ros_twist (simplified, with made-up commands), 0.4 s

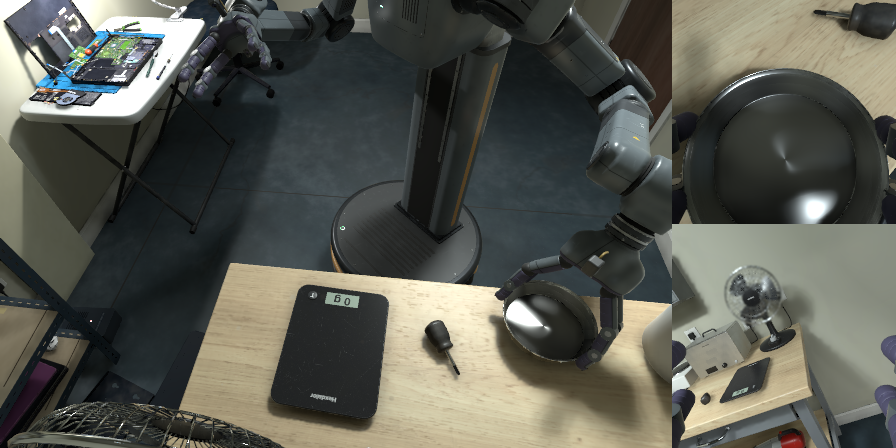R 535 -85 1121, 65 76 -7, 68 -62 -40, 151, tips 22 -87 176, 22 87 176, -22 87 176, -22 -87 176. L 361 642 913, 56 0 -83, 0 -100 0, 136, tips 22 80 177, 22 -76 176, -22 -70 177, -22 73 176. Camera 832 707 1586, -37 -53 -77, -79 61 -3

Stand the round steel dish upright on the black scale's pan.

right_twist: {linear: {x: 0.000, y: 0.000, z: 0.000}, angular: {x: 0.00, y: 0.00, z: 0.00}}
right_gripper: {position: 0.151}
right_thumb: {thumb_x: 0.000, thumb_y: 0.000, thumb_z: 0.000}
right_index: {index_x: 0.000, index_y: 0.000, index_z: 0.000}
right_middle: {middle_x: 0.000, middle_y: 0.000, middle_z: 0.000}
right_ring: {ring_x: 0.000, ring_y: 0.000, ring_z: 0.000}
left_twist: {linear: {x: 0.000, y: -0.001, z: 0.090}, angular: {x: 0.00, y: 0.00, z: 0.00}}
left_gripper: {position: 0.121}
left_thumb: {thumb_x: 0.000, thumb_y: -0.004, thumb_z: 0.000}
left_index: {index_x: 0.000, index_y: 0.000, index_z: 0.000}
left_middle: {middle_x: 0.000, middle_y: 0.004, middle_z: -0.001}
left_ring: {ring_x: 0.000, ring_y: -0.004, ring_z: -0.001}
